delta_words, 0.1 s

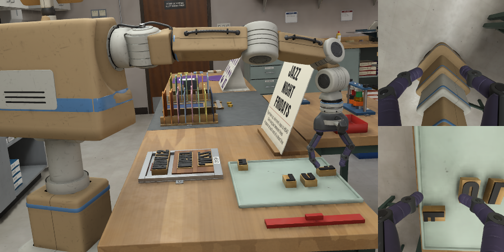R 375 399 1064, 0 100 0, -100 0 1, 53, tips 0 -35 146, 0 35 146. L -578 349 1498, -1 100 1, 89 0 45, 56, tips 0 37 146, 0 -36 147. Base. Camera 467, -1 25 97, 100 6 0

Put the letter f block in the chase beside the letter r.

R right 1 away 2 tipaway 0 open 1t500500500i500500500 L down 1 away 3 tipaway 0 open 1t500500500i500500500 B524501526
